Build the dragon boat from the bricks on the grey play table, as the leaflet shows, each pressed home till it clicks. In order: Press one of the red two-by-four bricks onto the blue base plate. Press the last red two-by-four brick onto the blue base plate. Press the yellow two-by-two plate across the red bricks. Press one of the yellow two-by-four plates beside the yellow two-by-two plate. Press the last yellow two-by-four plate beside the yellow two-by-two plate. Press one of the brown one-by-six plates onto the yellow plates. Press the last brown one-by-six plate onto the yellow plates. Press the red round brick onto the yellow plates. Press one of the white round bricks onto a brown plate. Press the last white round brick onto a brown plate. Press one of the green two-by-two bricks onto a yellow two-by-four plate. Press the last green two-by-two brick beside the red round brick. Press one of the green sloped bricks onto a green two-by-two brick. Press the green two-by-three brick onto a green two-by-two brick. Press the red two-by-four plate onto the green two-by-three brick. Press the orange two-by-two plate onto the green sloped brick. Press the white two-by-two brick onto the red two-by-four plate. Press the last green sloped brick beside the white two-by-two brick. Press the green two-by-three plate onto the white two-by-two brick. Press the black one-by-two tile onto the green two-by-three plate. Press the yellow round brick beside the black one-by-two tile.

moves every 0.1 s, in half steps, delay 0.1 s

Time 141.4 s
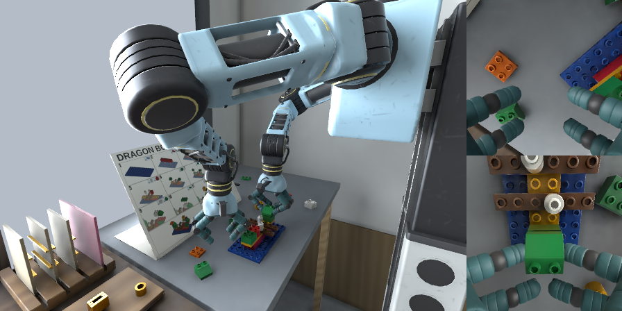C515 R529594421500600500415500553026t519479609i519521609m481511605r481489605e559510486 L491593385500600500597500524041t519529613i519471613m481472612r481527612e479498320

hold
Rt500507497i500488494m500499499r500501499
R503504500m500498499
R504498502t500508497i500487494r500502499
R503496500
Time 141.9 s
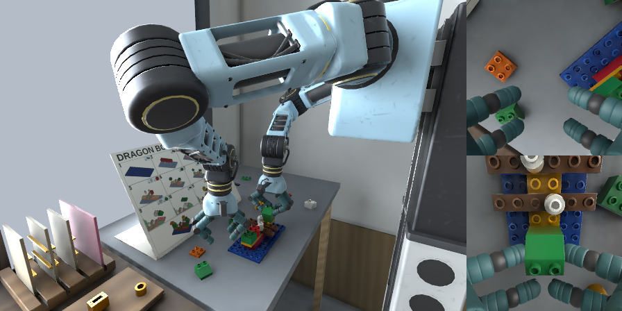C515 R529594421500600499415500553025t519480608i519521608m481511604r481489604e559511486 L491593385500600500597500524041t519529613i519471613m481472612r481527612e479498320

Ri500487493
Ri500487493
Rt500507496m500501500r500499500
Rt500507497i500488494r500498501
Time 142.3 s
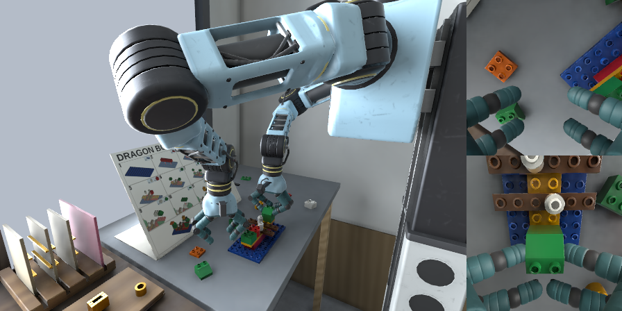C515 R529594421500600500415500553026t519480609i519521609m481510604r481490604e559511486 L491593385500600500597500524041t519529613i519471613m481472612r481527612e479498320

Rt500506497i500489494m500502501
Rt500503498i500494497m500501500r500499500
Rt500500499i500500499m500499500r500501500
Rt500498500i500502500m500501500r500499500
Rt500497501i500503501m500503500r500497500
Rt500493504i500507505m500513505r500488505
Rt500489507i500511508m500515507r500486507
Rt500495503i500506505m500513507r500487507
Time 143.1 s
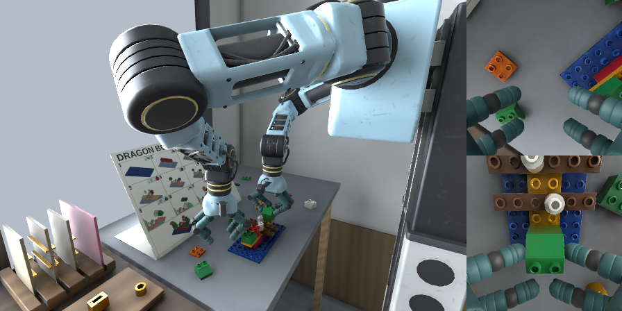C515 R529594421500600500415500553033t519476610i519525610m481514605r481486605e558511486 L491593385500600500597500524041t519529613i519471613m481472612r481527612e479498320

Rt500499500i500501500m500508504r500491504
Rt500502498i500497497r500495502
Rm500503501
R501498502
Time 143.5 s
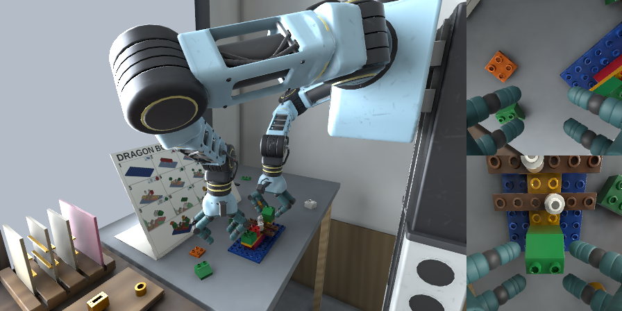C515 R529594421500600500415500553043t519471613i519531614m481526612r481474612e558511485 L491593385500600500597500524041t519529613i519471613m481472612r481527612e479498320

R501496502
R503488500 L501500509500496500500
R503480500 L499502526500490500500
R509474506500506500500 L497502554500482500500
R516472516500516500500 L495504585500472500500
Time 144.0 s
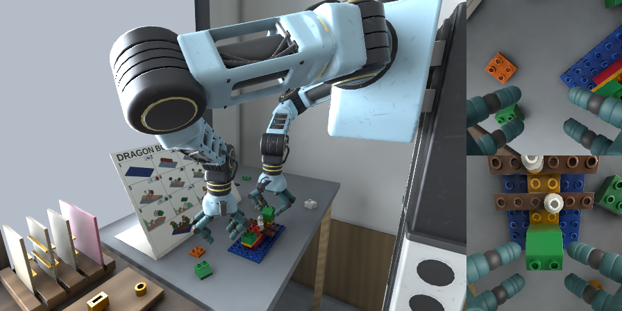C515 R529592421500600500415500553040t519472613i519528612m481528612r481472612e558510486 L491593386500600500596499526041t519529613i519471613m481472612r481527612e479498322

R534478537500540500500 L504504608500462500500
R557492562500570500500 L518504625501454502500
R573504588500598500500 L540504624501452502500e501532618
R578512604500614500500 L558504618501454502500
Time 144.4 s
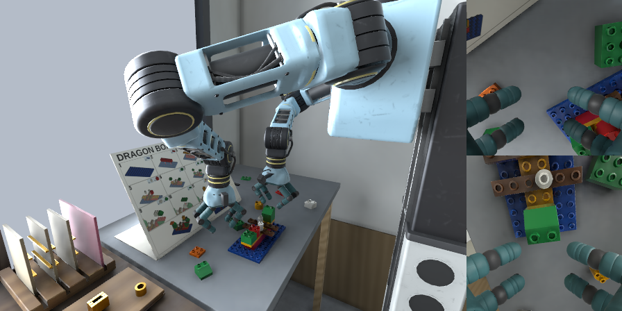C515 R533589426500600500427500569040t519472612i519528612m481528612r481472612e564508492 L490594402501600500590499545041t519529613i519471613m481472612r481527612e477502336

R570514617502620499500 L561508594501462502500
R555516628502622499500 L551514567501472502500
R544516633502622499500 L531514539501482502500
R536516636502622499500e621474534 L516510518
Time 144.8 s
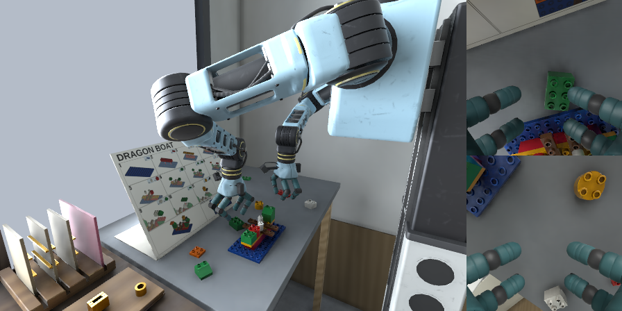C515 R544591443500600499478501598040t519472612i519528612m481528612r481472612e585508504 L498595418500600499578500563041t519529613i519471613m481472612r481527612e479508353

R534514636502620499500e611470524
R531514633502618499500e597470514
R529516615503602500500
R523520587503578500500
